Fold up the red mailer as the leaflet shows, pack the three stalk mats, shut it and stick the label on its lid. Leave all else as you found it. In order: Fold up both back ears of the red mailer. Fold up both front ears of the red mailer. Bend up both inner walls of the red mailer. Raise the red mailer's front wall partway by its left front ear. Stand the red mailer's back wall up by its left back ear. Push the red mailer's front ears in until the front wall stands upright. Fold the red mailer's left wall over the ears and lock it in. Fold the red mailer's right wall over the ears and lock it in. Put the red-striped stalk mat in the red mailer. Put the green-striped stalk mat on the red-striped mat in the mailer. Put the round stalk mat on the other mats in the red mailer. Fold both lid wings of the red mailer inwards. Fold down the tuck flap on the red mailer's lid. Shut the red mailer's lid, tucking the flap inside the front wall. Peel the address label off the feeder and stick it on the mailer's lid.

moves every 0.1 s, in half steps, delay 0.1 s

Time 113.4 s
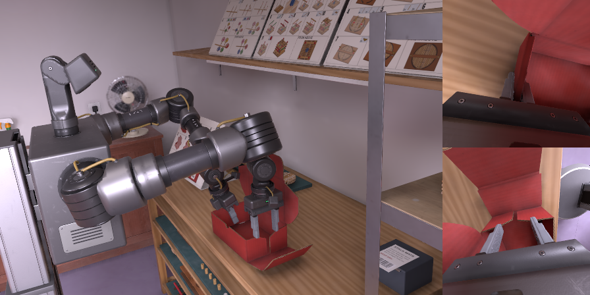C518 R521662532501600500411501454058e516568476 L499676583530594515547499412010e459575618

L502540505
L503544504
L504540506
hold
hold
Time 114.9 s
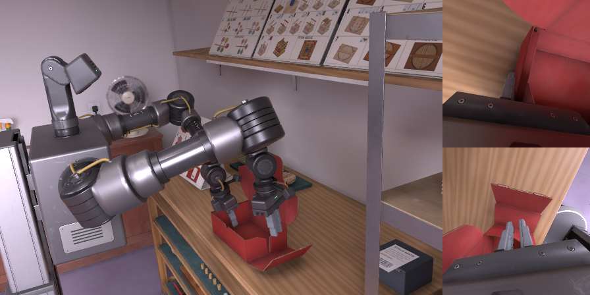C518 R528653516515599499441508420014e515557461 L498679583525596513547500411010e459577618

R536500435494440481500e495488423
R536504438494440481500e496506415
R535512441494440481500e499530410
R531534457492438480500e504546423
R527556478494440481500e505554446
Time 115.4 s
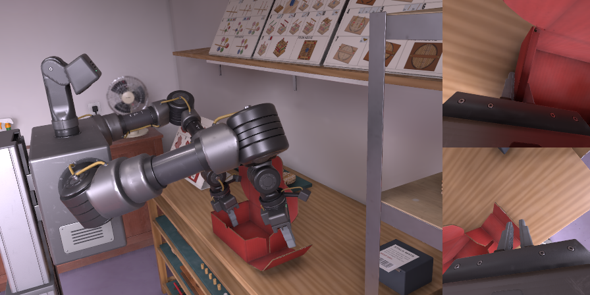C518 R537653498531595508498509400014e515558439 L498679583525596513546500411009e459577618

R519568498494440481500e508570459
R511570513496444482512e506578458
R498552535510464494500e504572466
R484530557527486509530e500552473
R476514564535496520500e495536470
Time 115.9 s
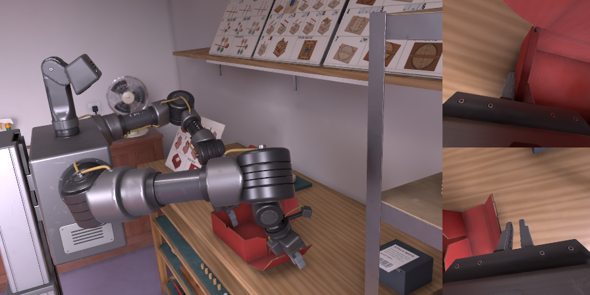C518 R540668497537590523545504411022e516574428 L498679583525596513546500411009e459577618

R473506558537498524520
R474494554538498526500
R475484553539496529500
R473480558540496532500
R469480565538494531500
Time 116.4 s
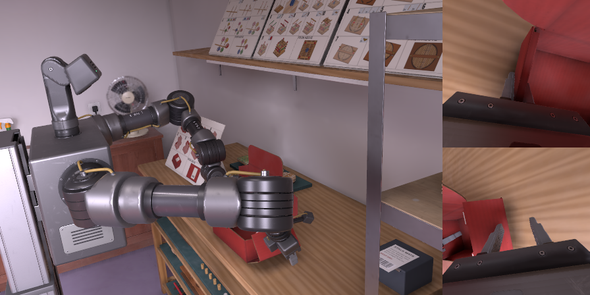C518 R534667512518583552543541419055e514583419 L498679583525596513546500411010e459577618

R469484574533494528500
R471490579525494522500e511522531
R471494578508496511500e518506552
R471498570491498500500
R475504553474500489500
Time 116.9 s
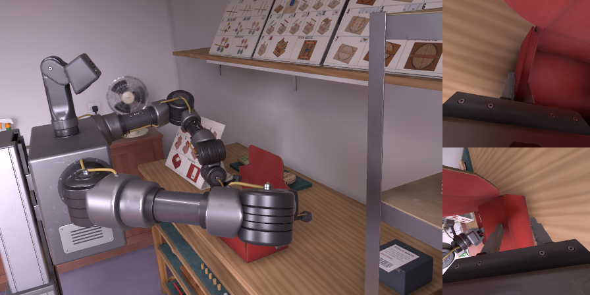C518 R526662529500570571535567434056e515589423 L498679583525596513546500411009e459577618

R484512535464500482500
R494522520457500478500e516444609
R498530508456500477494
R502538501454502476500
R504542500456502477488
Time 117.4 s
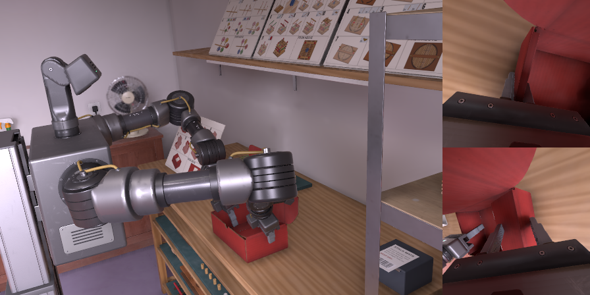C518 R522665537512587548543539419056e520579447 L498679583526596513547500411009e459577618

R506544496459500479500
R505544498466500483497
R506536496475502487500
R506524496484500492478
R505512494491500495500
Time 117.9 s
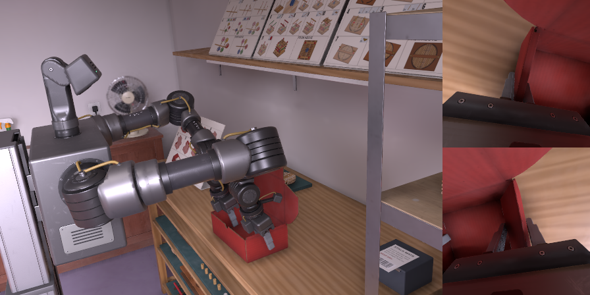C518 R522674536527594519546504412042e517576473 L498679583526596513547500411009e459577618

R505506496496500500490
R505504496499500502490
R507504490499500502490
R508504488500500500490
R507504490500500500490
